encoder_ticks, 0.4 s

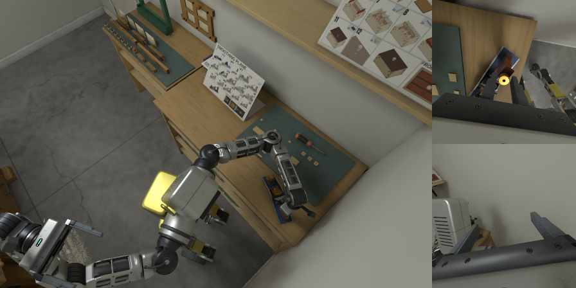R joints 59 145 46 71 -37 115 -159, -39 -273 683, 97 6 -24, 8 -99 7, 110. L joints 80 42 -75 101 -96 99 27, 451 178 131, 0 1 -100, -50 -86 0, 29. Torso joints 438. Base. Camera 314 -164 1321, -23 41 -88, 93 37 -7
2722,3703,2575,2856,1625,3354,243,110,2957,2526,1192,3197,955,3180,2358,29,438,0,0,2048

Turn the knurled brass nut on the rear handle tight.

2723,3702,2575,2858,1625,3354,244,110,2947,2524,1204,3196,949,3187,2951,29,439,0,0,2048
